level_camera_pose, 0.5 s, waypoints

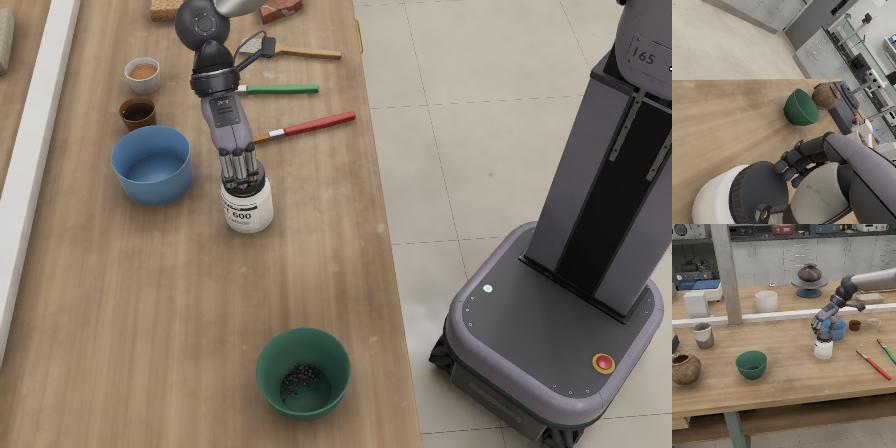R -134 751 663, -1 100 0, 31 0 -95, 34, tips 11 14 104, 18 61 105, 4 62 105, -10 64 103. Camera 865, 0 80 60, 100 1 0
R466688416499600500531500405034t500500500i500500500m500500500r500500500

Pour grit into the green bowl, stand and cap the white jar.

R466693416501600500437501423034t504503500i500505501m499501501
